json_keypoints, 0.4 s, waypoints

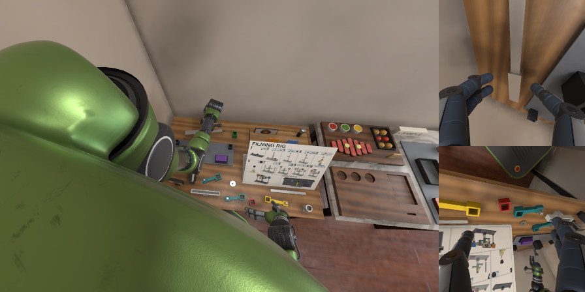R 257 -85 134, 15 51 -85, -78 58 21, 126, tips 0 -75 146, 12 74 147, -12 74 147. L 465 445 72, 2 48 -88, -78 -54 -31, 62, tips 0 40 145, 12 -39 147, -12 -39 147. Base. Camera 82 36 962, 35 25 -90, 58 -81 0
{"right": {"points": [238.9, -146.5, 235.4, 314.3, -127.9, 118.3, 200.0, -42.4, 149.4], "thumb": [0.0, -74.9, 145.6], "index": [11.5, 73.7, 146.7], "middle": [-11.5, 73.7, 146.7]}, "left": {"points": [462.5, 387.5, 177.1, 432.8, 422.3, 58.7, 497.0, 467.2, 84.6], "thumb": [0.0, 40.5, 145.5], "index": [11.5, -39.1, 146.5], "middle": [-11.5, -39.1, 146.5]}, "base": [0.0, 0.0, 0.000]}

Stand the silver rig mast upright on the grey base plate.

{"right": {"index": [11.5, 73.6, 146.8], "middle": [-11.5, 73.6, 146.8]}, "left": {"points": [473.3, 408.4, 140.3, 431.5, 442.1, 27.6, 486.4, 481.5, 39.9], "thumb": [0.0, 32.4, 145.5], "index": [11.5, -31.3, 146.6], "middle": [-11.5, -31.3, 146.6]}, "base": [0.0, 0.1, 0.000]}
